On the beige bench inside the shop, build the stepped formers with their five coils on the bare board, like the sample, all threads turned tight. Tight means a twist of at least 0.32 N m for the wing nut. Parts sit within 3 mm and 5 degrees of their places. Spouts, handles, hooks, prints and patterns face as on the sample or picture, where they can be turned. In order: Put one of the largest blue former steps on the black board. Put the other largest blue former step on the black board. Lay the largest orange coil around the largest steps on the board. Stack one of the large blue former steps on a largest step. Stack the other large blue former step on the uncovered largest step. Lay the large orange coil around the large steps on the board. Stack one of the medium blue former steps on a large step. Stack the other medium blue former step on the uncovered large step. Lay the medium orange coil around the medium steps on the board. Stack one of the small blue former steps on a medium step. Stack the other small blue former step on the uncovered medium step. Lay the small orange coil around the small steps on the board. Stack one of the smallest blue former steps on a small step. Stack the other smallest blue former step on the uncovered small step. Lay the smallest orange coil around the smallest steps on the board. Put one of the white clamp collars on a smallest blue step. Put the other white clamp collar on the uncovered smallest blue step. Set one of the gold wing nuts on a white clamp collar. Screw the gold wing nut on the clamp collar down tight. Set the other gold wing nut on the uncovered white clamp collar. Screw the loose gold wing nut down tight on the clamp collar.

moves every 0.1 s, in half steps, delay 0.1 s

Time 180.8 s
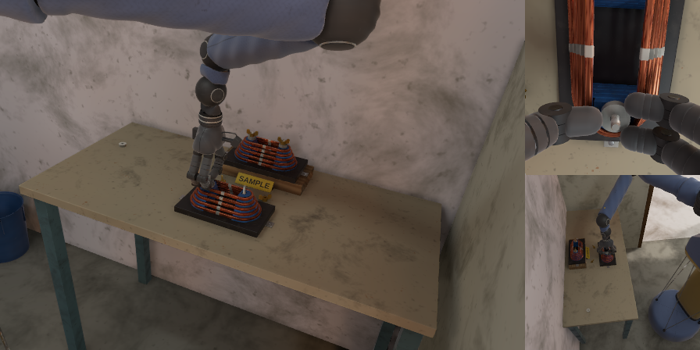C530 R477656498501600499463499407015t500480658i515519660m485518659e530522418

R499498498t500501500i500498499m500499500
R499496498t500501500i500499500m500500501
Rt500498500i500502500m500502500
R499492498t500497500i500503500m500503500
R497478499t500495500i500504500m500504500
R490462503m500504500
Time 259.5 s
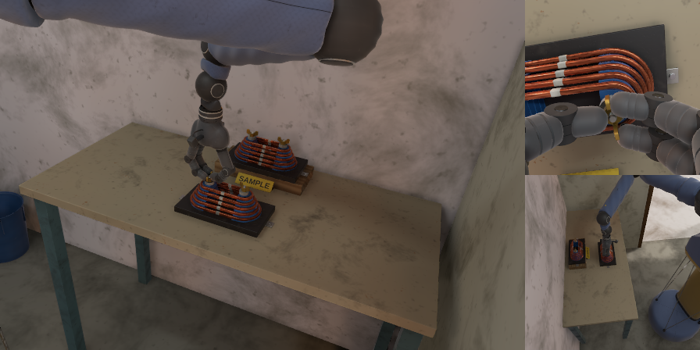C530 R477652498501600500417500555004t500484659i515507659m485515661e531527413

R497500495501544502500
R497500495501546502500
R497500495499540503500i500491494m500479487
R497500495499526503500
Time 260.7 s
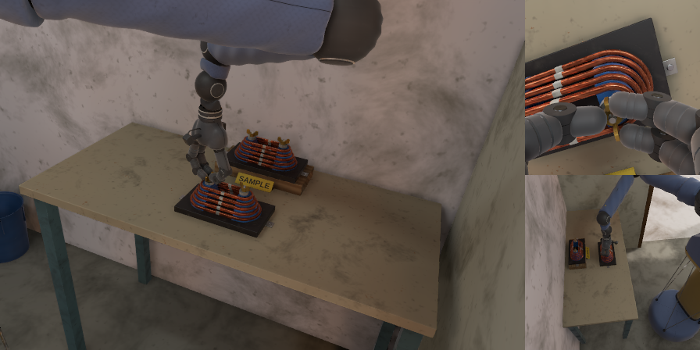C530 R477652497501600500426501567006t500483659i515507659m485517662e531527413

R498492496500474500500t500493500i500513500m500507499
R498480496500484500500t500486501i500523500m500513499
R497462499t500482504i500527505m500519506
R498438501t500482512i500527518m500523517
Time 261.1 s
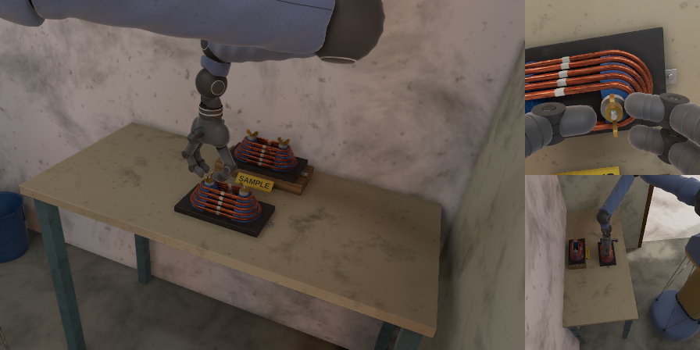C530 R477650497500600500417500555024t500475659i515519659m485525661e531526412

R501418502t500474516i500520515m500520513
R506406506500500500500t500474512i500521510m500521507
R509406513t500473505i500521503m500525502
R512420519t500484501i500521502m500519502
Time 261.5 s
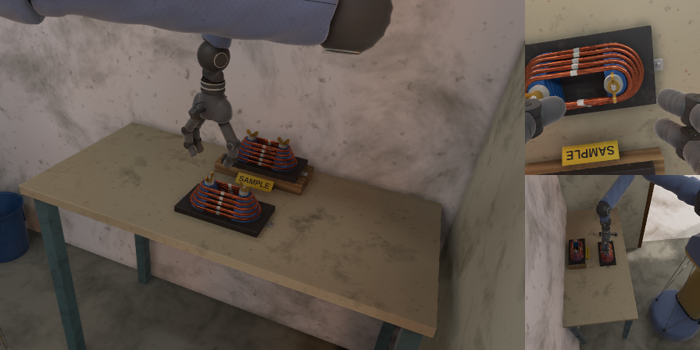C530 R478631499500600501416500555090t500441676i515553677m485555677e532522409

R513438520
R511456517t500497500e500480509
R507472510e500478504
R502482504
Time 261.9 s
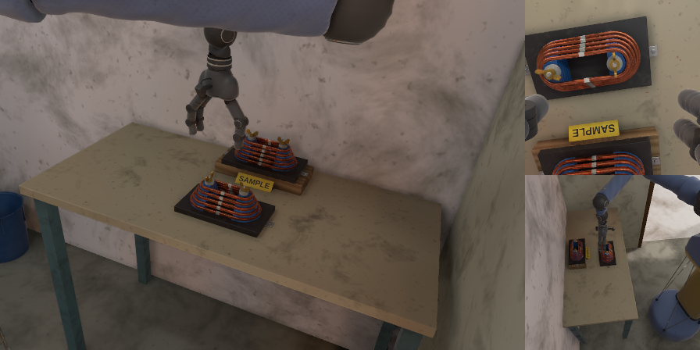C530 R481620503500600500416500555119t500429676i515570678m485571678e532518410

R499492498
hold
hold
hold
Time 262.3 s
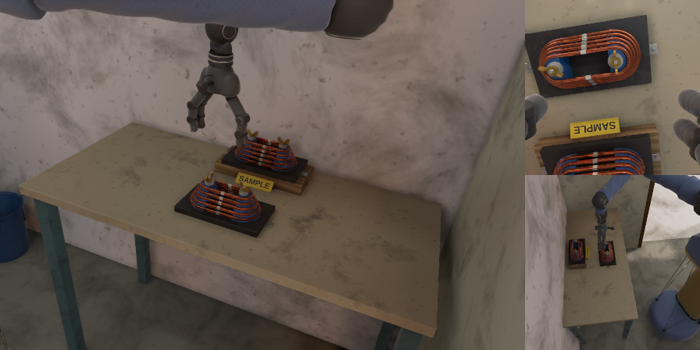C530 R482619503500600500416500555120t500428677i515570678m485571678e532516410

hold
R497496499
hold
hold
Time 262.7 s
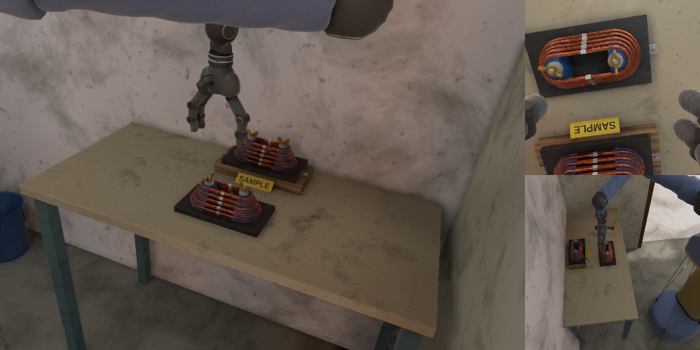C530 R482619503500600500416500555120t500428677i515570678m485571678e532516411

done
